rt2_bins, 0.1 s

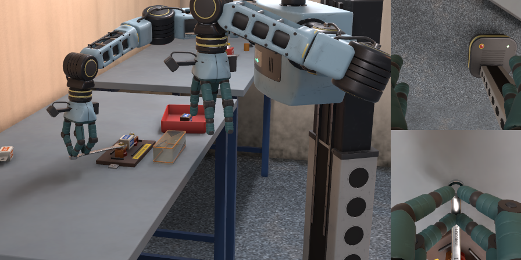R 596 -82 908, 7 3 -100, 46 -89 0, 2, tips 18 -9 129, 19 9 130, -19 6 130, -19 -6 130. L 362 360 1106, 0 0 -100, 0 -100 0, 112, tips 19 66 131, 19 -66 131, -19 -66 131, -19 66 131. Base. Camera 686 1547 1466, -23 -93 -30, -97 24 0

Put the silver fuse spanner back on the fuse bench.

0 131 131 128 128 128 128 255 128 128 128 128 128 128 128 128 128 128 128 128 128 128 128 128 128 128 0 128 128 128 128 128 128 128 128 128 128 128 128 128 128 128
